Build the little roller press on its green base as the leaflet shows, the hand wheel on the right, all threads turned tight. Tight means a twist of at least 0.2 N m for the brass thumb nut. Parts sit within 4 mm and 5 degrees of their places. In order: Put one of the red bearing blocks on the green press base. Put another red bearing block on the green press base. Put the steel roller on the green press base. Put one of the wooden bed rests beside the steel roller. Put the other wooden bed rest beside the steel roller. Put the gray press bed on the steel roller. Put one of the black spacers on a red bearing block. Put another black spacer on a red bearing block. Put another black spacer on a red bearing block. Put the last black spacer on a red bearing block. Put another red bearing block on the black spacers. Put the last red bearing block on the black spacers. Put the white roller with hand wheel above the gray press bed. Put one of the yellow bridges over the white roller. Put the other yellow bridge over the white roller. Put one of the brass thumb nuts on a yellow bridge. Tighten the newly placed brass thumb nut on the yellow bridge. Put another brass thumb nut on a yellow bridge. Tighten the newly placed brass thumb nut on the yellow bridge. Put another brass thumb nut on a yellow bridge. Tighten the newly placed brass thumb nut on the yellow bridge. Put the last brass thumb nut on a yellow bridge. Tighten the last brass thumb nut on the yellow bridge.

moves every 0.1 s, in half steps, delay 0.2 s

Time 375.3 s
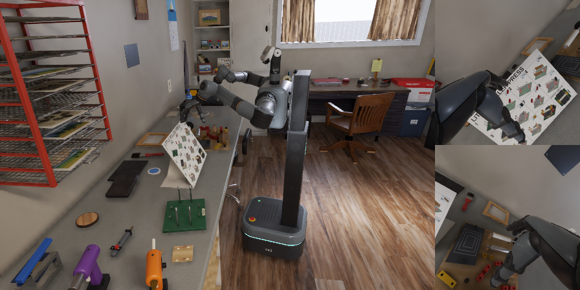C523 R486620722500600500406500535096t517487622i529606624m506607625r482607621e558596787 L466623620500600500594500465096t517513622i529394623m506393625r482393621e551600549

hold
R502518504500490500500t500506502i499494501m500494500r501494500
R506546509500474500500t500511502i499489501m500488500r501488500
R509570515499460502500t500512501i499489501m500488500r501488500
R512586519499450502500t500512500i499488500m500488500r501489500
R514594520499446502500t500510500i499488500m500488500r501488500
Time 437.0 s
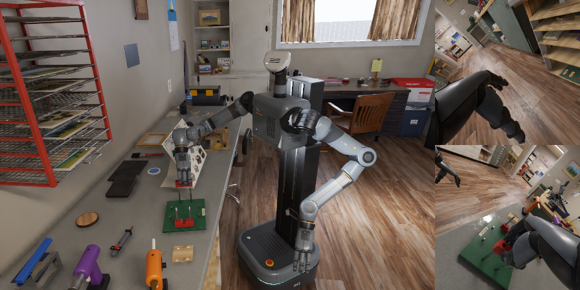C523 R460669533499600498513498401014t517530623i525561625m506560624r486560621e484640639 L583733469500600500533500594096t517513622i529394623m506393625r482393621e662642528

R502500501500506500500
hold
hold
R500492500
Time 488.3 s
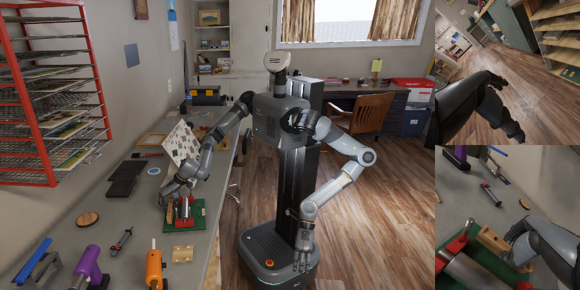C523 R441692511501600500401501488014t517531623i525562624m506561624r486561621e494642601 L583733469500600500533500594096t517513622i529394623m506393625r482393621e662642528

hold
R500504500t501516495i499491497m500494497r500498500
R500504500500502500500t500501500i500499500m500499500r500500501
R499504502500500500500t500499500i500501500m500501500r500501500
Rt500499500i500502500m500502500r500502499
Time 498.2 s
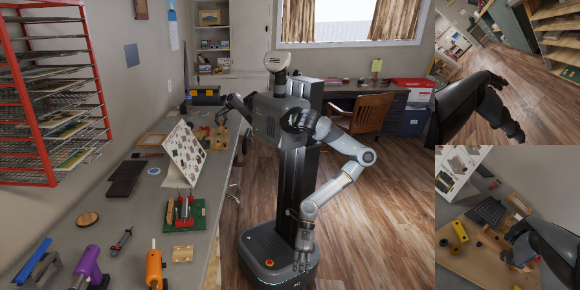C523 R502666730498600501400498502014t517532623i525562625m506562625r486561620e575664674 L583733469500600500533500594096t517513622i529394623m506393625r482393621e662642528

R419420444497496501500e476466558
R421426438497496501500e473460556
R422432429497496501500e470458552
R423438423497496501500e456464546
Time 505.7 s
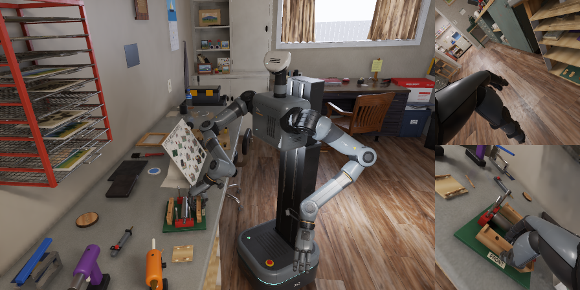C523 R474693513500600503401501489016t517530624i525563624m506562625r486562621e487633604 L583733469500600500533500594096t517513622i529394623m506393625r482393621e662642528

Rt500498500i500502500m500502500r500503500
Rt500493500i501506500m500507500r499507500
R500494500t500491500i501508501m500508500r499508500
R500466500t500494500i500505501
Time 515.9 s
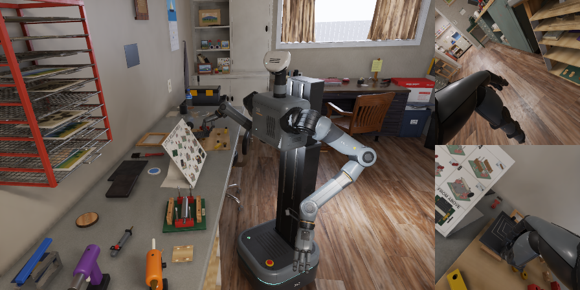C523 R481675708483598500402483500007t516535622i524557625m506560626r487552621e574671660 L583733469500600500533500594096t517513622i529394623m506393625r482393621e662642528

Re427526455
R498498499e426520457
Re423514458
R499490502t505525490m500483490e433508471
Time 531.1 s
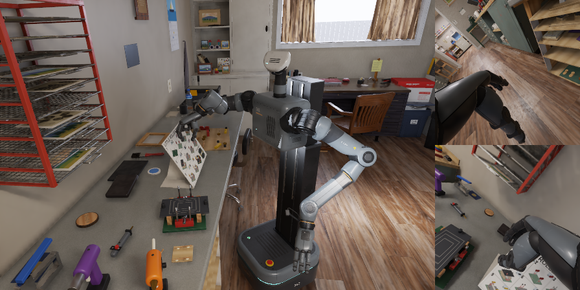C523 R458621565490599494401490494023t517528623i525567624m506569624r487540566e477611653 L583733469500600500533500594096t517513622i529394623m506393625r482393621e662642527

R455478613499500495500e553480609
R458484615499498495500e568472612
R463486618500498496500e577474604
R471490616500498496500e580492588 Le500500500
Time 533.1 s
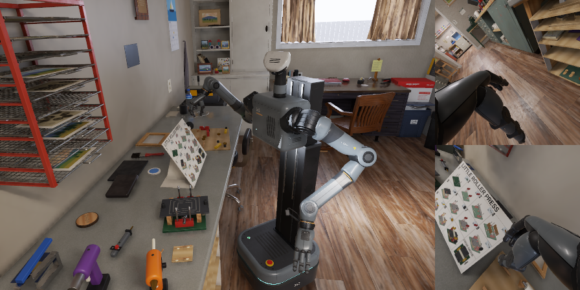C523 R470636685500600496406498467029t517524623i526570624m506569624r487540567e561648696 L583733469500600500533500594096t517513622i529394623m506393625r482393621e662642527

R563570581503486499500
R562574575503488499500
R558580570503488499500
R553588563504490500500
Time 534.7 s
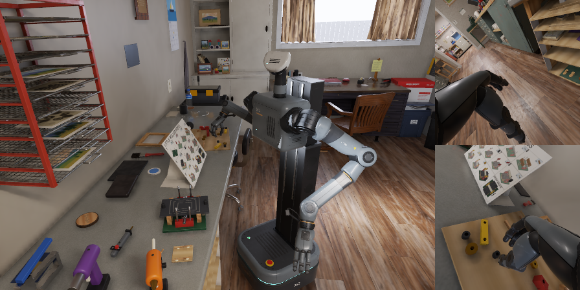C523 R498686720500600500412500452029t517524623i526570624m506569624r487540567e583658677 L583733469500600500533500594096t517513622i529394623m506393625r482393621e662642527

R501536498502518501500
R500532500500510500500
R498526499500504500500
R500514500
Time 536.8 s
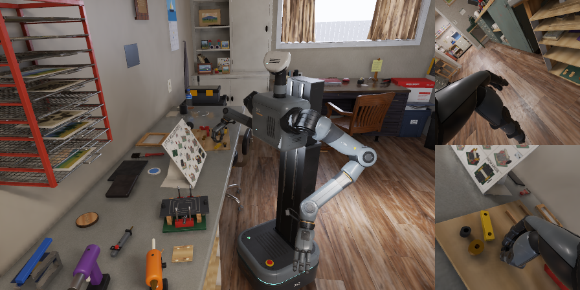C523 R498698720499600501406500467009t517533623i525559624m506560625r487540566e584662670 L583733469500600500533500594096t517513622i529394623m506393625r482393621e662642527

R500480500m500493497r500500497
R500474500r500500497e497498501
R500468500t501511497r500500497
R500462500r500500497
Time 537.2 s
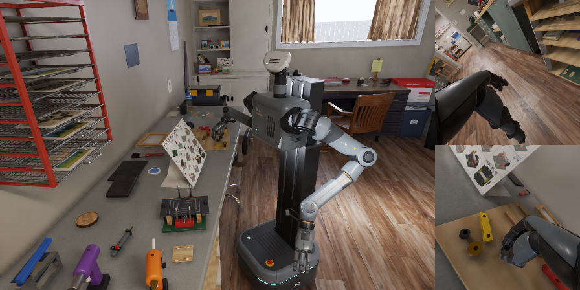C523 R499694720499600501406500467009t517534623i525559624m506560625r487540562e584661671 L583733469500600500533500594096t517513622i529394623m506393625r482393621e662642527

R500460500i500495498
R500472500t501512496m500492497r500501498
Rr500501498
hold
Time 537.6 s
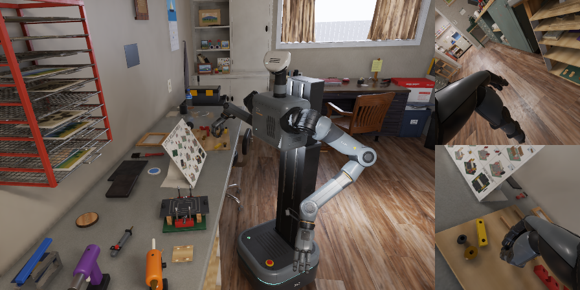C523 R499687720499600501406500467009t517534623i525558624m506559625r487541559e584660673 L583733469500600500533500594096t517513622i529394623m506393625r482393621e662642527

Rr500501499
R498496499t501513496m500492496
R486472492r500501499
R472446481m500491496
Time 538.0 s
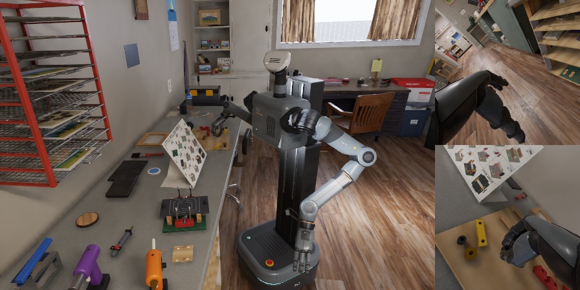C523 R498686720499600501406500467009t517534623i525558624m506559625r487542557e584660673 L583733469500600500533500594096t517513622i529394623m506393625r482393621e662642527

R455426466498498499500t501514495i500495498
R443416451499496497500
R439414439499494497500
R438416429498494496500
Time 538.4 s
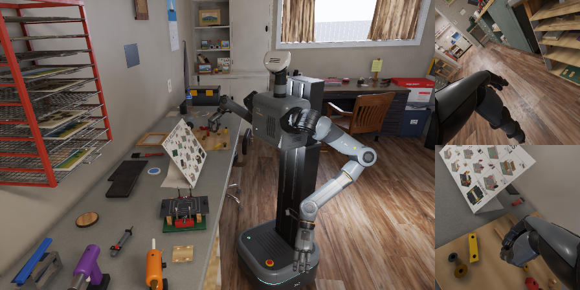C523 R488669711501600501406501465008t517534623i525559624m506559625r486543556e579658680 L583733469500600500533500594096t517513622i529394623m506393625r482393621e662642527

R439418423498494496500
R442422415498492496500
R445428410498492496500e434474542
R448432405498492496500e442456549
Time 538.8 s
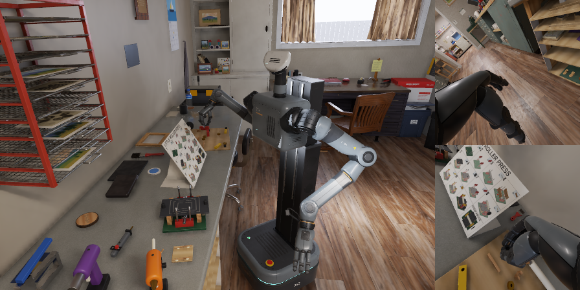C523 R476653696504600499408503461008t517534623i525559624m506559625r486543556e566654689 L583733469500600500533500594096t517513622i529394623m506393625r482393621e662642527

R452438398496492495500e438454544
R457444394495492497500
R460450389497492498500
R460456384497494498500
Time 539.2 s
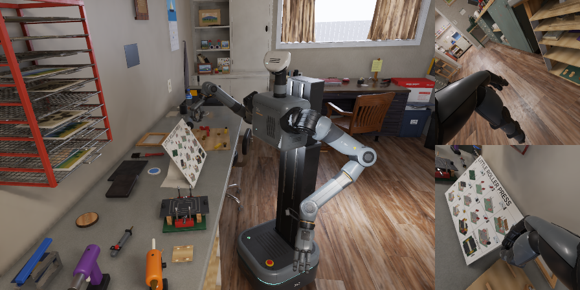C523 R465639674507600498411506455008t517534623i525559624m506559625r486543556e552645698 L583733469500600500533500594096t517513622i529394623m506393625r482393621e662642527

R466462383497494498500
R471468379497494498500
R475474377497494498500
R477478376e424432498
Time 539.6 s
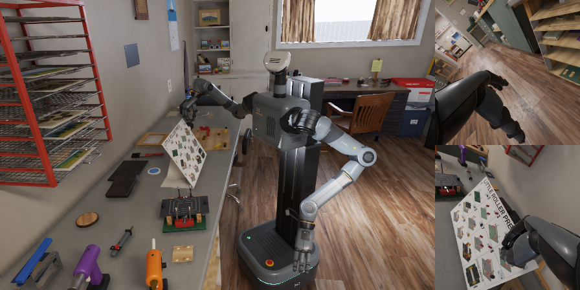C523 R456630644511599497414508450008t517534623i525559624m506559625r486543556e533635701 L583733469500600500533500594096t517513622i529394623m506393625r482393621e662642527

R481484374497496501500
R484490373497496501500
R486496377e427426474
R490500382497498501500e433426468
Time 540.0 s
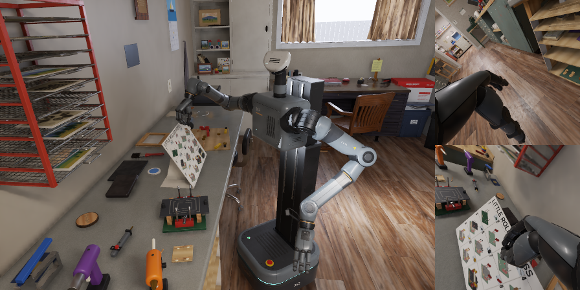C523 R453627620512599498415509448008t517534623i525559624m506559625r486543556e516618700 L583733469500600499533500594096t517513622i529394623m506393625r482393621e662642527

R494502391e433444457
R494504398496500502500e426504441
R495508396e420538423
R496514383498500503500
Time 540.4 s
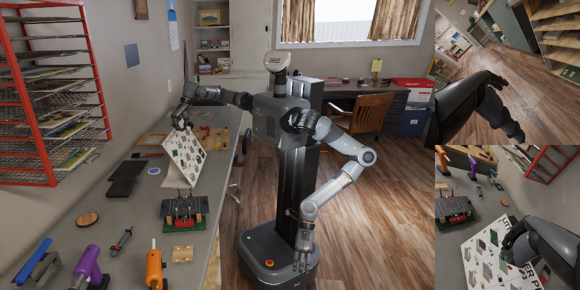C523 R450628594511599497415509449008t517534623i525559624m506559625r486543556e500608690 L583733469500600500533500594096t517513622i529394623m506393625r482393621e662642527

R501518372499500506500
R506524368499502506500
R506528368500502504500
R507532370501502505500
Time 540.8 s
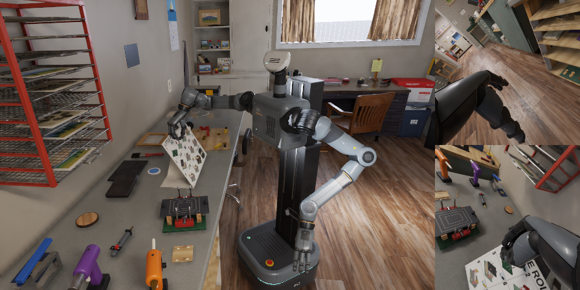C523 R450632570509600497414507450008t517534623i525559624m506559625r486543556e483615668 L583733469500600500533500594096t517513622i529394623m506393625r482393621e662642527

R507536373500502507500
R509540374499502506500
R512542374499504506500
R512548376500504507500
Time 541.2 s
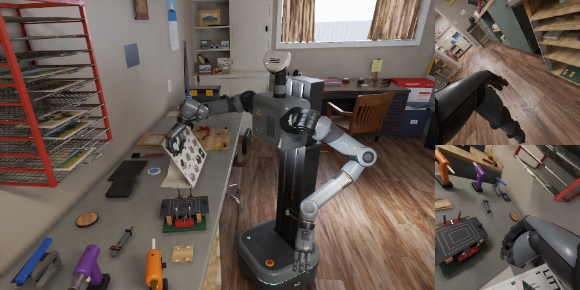C523 R450639543506600499412505452008t517534623i525559624m506559625r486543556e476619642 L583733469500600499533500594096t517513622i529394623m506393625r482393621e662642528

R511552378501502505500e511504390
R512556381500502504500e519502392
R511560382499502506500e530506394
R511566387499502506500e540508396
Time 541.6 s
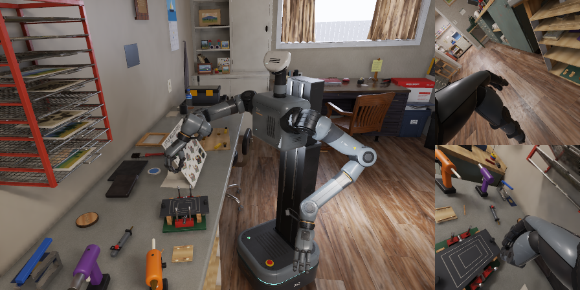C523 R452650517503600500411503455008t517534623i525559624m506559625r486543556e478620617 L583733469500600500533500594096t517513622i529394623m506393625r482393621e662642527

R508568395
R507568415
R504558439t500513496i500495499m500490495
R503534469
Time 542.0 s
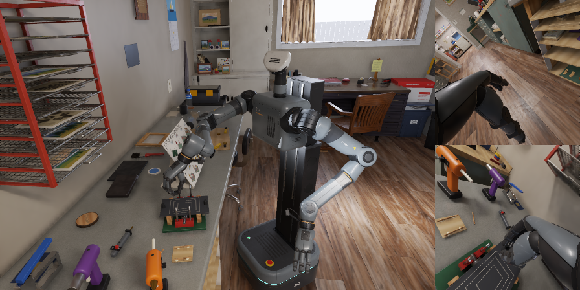C523 R452665495501600501410501456008t517534623i525559624m506559625r486543556e487621596 L583733469500600500533500594096t517513622i529394623m506393625r482393621e662642528

hold
R501502498499500502500
hold
hold
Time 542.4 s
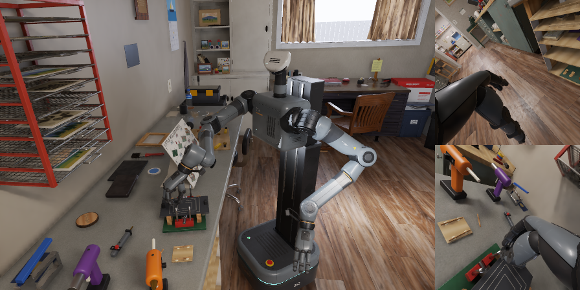C523 R452669491500600500410500456008t517534623i525558624m506559624r486543556e490622592 L583733469500600500533500594096t517513622i529394623m506393625r482393621e662642527

hold
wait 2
R502504501
R500506500
R500510500
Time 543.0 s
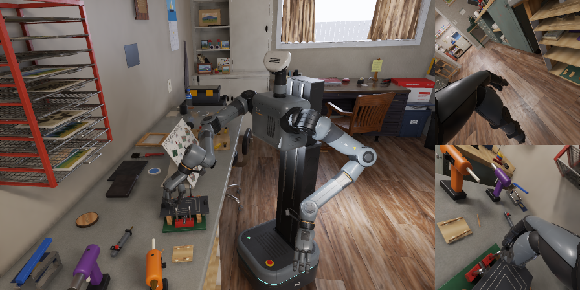C523 R453670491500600500410500456008t517534623i525558624m506559624r486543556e491623592 L583733469500600500533500594096t517513622i529394623m506393625r482393621e662642527

R500510500
R500508500
R500508500
R502508501
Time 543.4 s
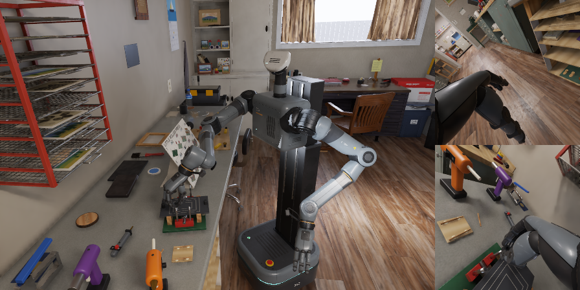C523 R453671490500600500410500456008t517534623i525558624m506559624r486543556e491623591 L583733469500600500533500594096t517513622i529394623m506393625r482393621e662642527

R500506500
R500508500
R502510501
R502512501
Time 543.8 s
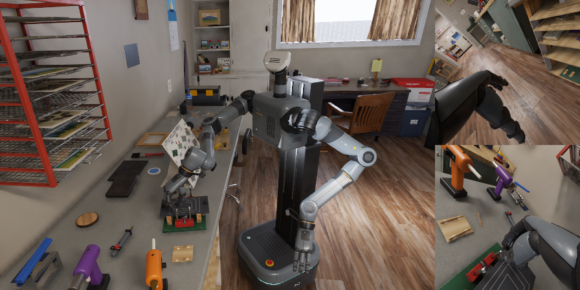C523 R453673490500600500410500456008t517534623i525558624m506559624r486543556e491624591 L583733469500600500533500594096t517513622i529394623m506393625r482393621e662642527

R500512500t502514496
R500510500
R503510499
R503510499
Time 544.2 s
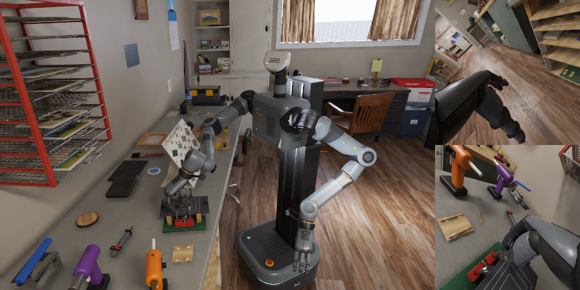C523 R452675490500600500410500457008t517534623i525558624m506559624r486543556e492625591 L583733469500600500533500594096t517513622i529394623m506393625r482393621e662642527

R500508500
hold
R500500500
hold
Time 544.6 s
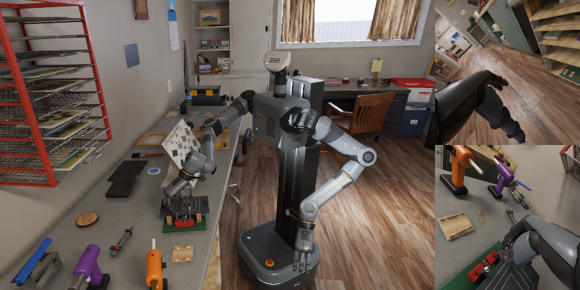C523 R453676490500600500410500456008t517534623i525558624m506559624r486543556e492626591 L583733469500600500533500594096t517513622i529394623m506393625r482393621e662642527

hold
hold
hold
hold
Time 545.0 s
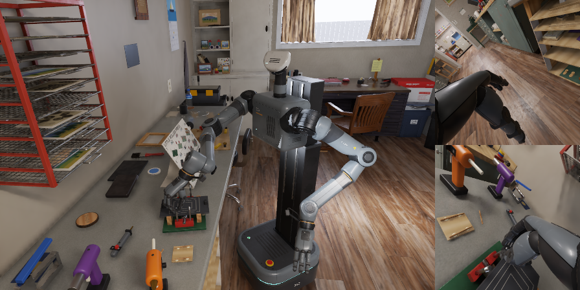C523 R453676490500600500410500456008t517534623i525558624m506559624r486543556e492626591 L583733469500600500533500594096t517513622i529394623m506393625r482393621e662642527

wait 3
R501502498
hold
hold
R502502501
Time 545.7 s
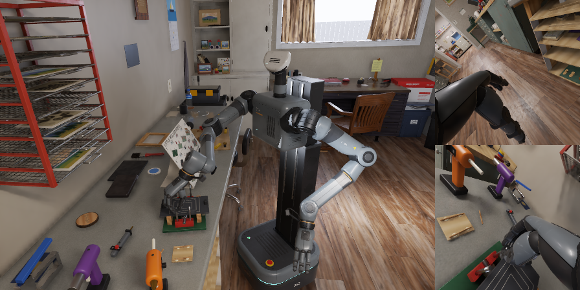C523 R453676490500600500410500456008t517534623i525558624m506559624r486543556e492626591 L583733469500600500533500594096t517513622i529394623m506393625r482393621e662642527

R501502503
R499502502
R497502501
R498502499
hold
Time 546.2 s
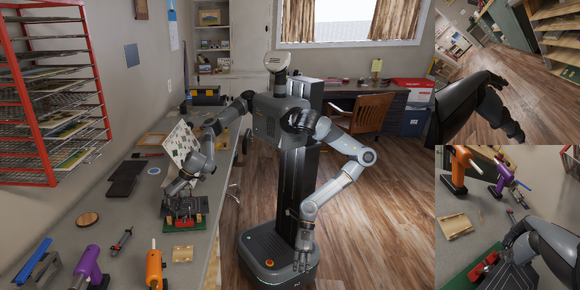C523 R453676490500600500410500456008t517534623i525558624m506559624r486543556e492626591 L583733469500600500533500594096t517513622i529394623m506393625r482393621e662642527

R499502497
R501502498
hold
R502500501
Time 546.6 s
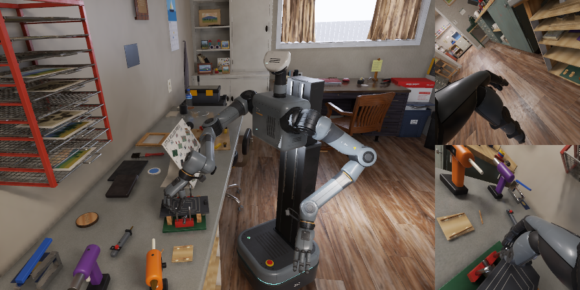C523 R452677490500600500410500456008t517534623i525558624m506559624r486543556e492626591 L583733469500600500533500594096t517513622i529394623m506393625r482393621e662642527

R502502501
R501502503t501514495m500491496
R499502502
R497502501
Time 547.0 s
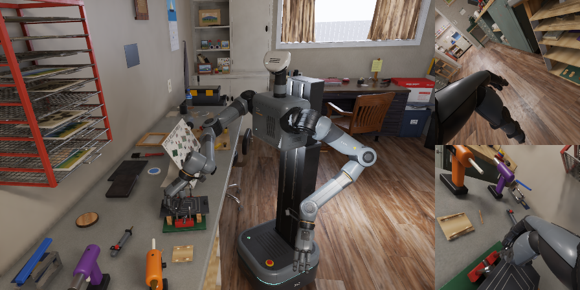C523 R453677490500600500410500456008t517534623i525558624m506559624r486543556e492626591 L583733469500600500533500594096t517513622i529394623m506393625r482393621e662642527

R498502499
R501502498
hold
R500504500
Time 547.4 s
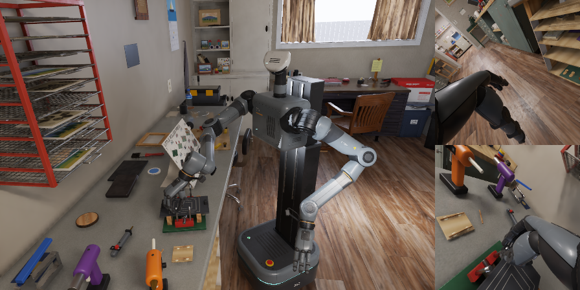C523 R452678490500600500410500456008t517534623i525558624m506559624r486543556e493626591 L583733469500600500533500594096t517513622i529394623m506393625r482393621e662642527

hold
hold
hold
R502518501
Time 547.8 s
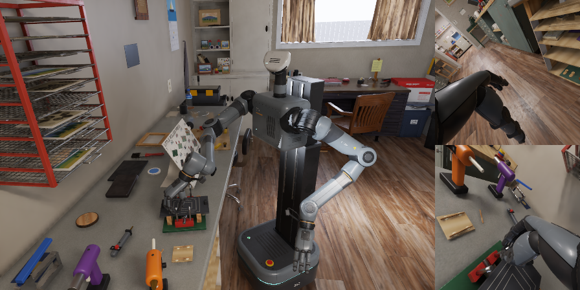C523 R452678490500600500410500456008t517534623i525558624m506559624r486543556e493626591 L583733469500600500533500594096t517513622i529394623m506393625r482393621e662642527

R502538501
R500544500
R500538500
R500528500
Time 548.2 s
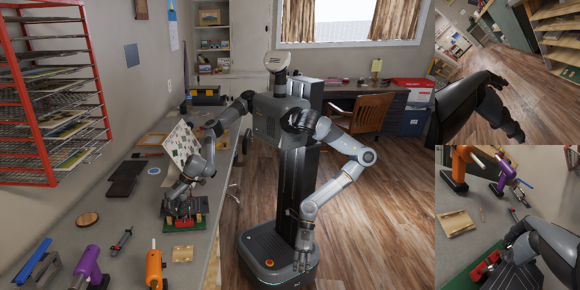C523 R452683490500600500410500457008t517534623i525558624m506559624r486543556e495629590 L583733469500600500533500594096t517513622i529394623m506393625r482393621e662642527

R500522500
R500512500
hold
hold
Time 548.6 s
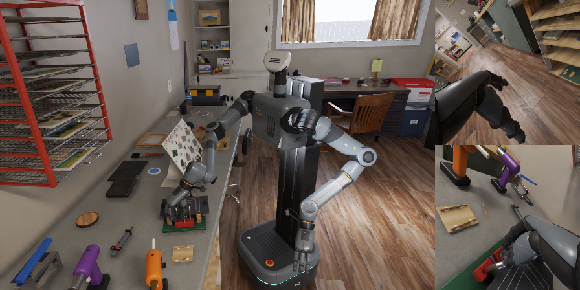C523 R452689490500600500410500456008t517534623i525558624m506559624r486543556e496631589 L583733469500600500533500594096t517513622i529394623m506393625r482393621e662642527

Rt500507498i500498499m500496498
R500500500t499500500i500499500m500499500
Rt500499500i500501500m500501500
Rt500499500i500502500m500501500
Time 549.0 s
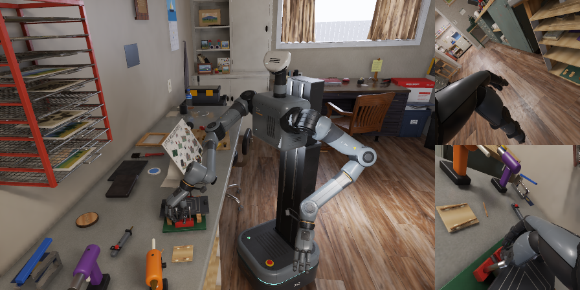C523 R452689490500600500410500456009t517533623i525559624m506559624r486543556e496631589 L583733469500600500533500594096t517513622i529394623m506393625r482393621e662642527

Rt501499500i500503500m500502500
Rt500498500i500503500m500503500
Rt500496500i500504500m500504500
R500494500t500497500r500499502
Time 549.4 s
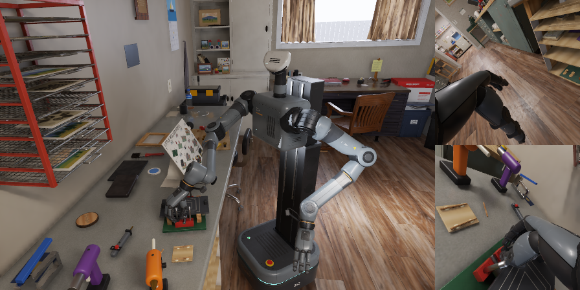C523 R452690490500600500410500456014t517531623i525561624m506562625r486543556e496631589 L583733469500600500533500594096t517513622i529394623m506393625r482393621e662642527

R500468500i500503500m500502500r500499505
R499438502m500501500r500500506
R500410504m500501500r500499505e472464516
R497394512i500501500r500499505
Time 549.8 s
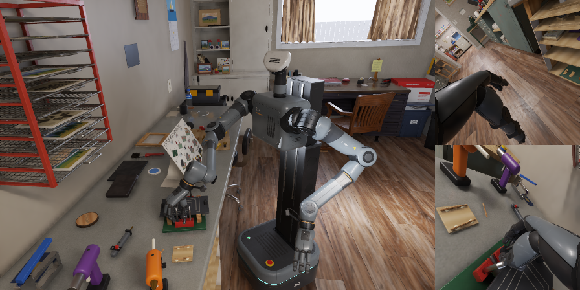C523 R452685490500600500410500456020t517528623i525565624m506565625r487541560e494629590 L583733469500600500533500594096t517513622i529394623m506393625r482393621e662642527

R489390533500502500500r500499504
R482398557500504500500
R475408579501506498500
R471418593502506497500r500500501e456478576
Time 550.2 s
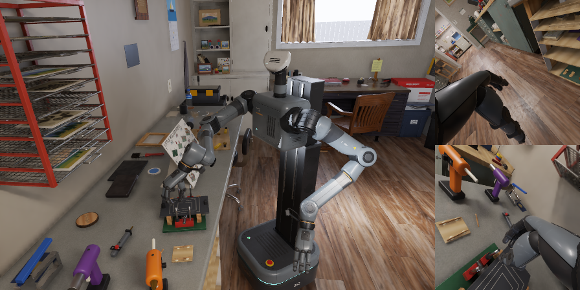C523 R451662495499600499410499457021t517528623i525566624m506566625r487541566e486621598 L583733469500600500533500594096t517513622i529394623m506393625r482393621e662642528

R472428600502506497500e461480584
R471436604502506497500
R471444609502506497500
R469448612
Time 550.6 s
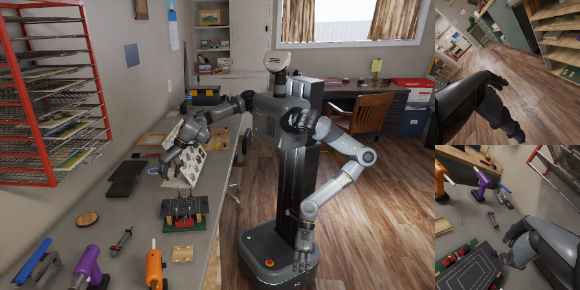C523 R446645515500600499408500461022t517528623i525566624m506566625r487541567e477618616 L583733469500600500533500594096t517513622i529394623m506393625r482393621e662642527

R471452616502504497500
R473456617502506497500e493486592
R473462617504506498500e499482593
R472464619502506497500
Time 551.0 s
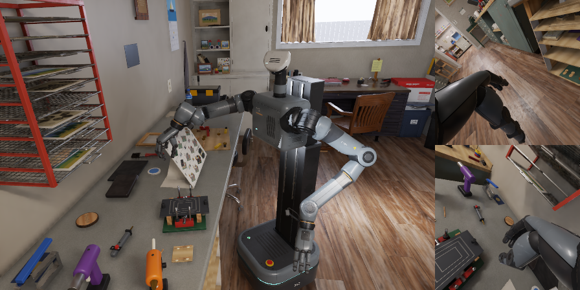C523 R439632543502600499406501465022t517528623i525566624m506566625r487541567e475617637 L583733469500600500533500594096t517513622i529394623m506393625r482393621e662642527

R475468621502506497500
R477474622502506497500
R478478625502506497500
R478480625502506497500
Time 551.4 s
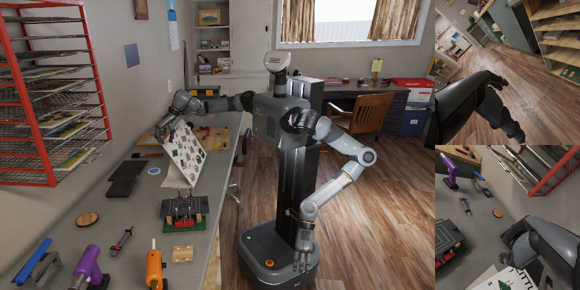C523 R435626566503600500405503468022t517528623i525566624m506566625r487541567e478614658 L583733469500600500533500594096t517513622i529394623m506393625r482393621e662642527

R480482624502506497500
R482486625502506497500
R484490626503506499500
R486494627503506499500
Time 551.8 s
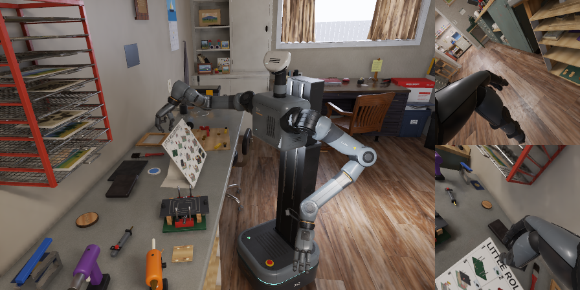C523 R431621593504600500404504473022t517528623i525566624m506566625r487541567e489611678 L583733469500600500533500594096t517513622i529394623m506393625r482393621e662642527

R490498628501506498500
R493500627501506498500
R494502625503506499500e560522544
R494506625503506499500
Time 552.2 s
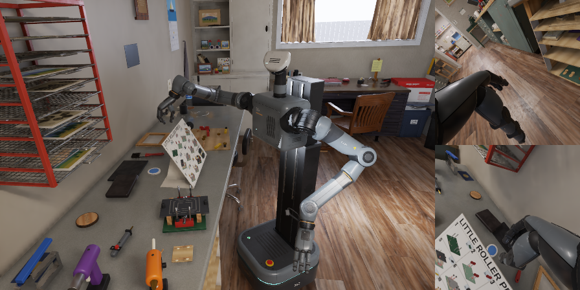C523 R429620621505600501403505476022t517528623i525566624m506566625r487541567e505606694 L583733469500600500533500594096t517513622i529394623m506393625r482393621e662642527

R497514627503508499500
R500518627503508499500
R504518627501506498500
R508522625501506498500
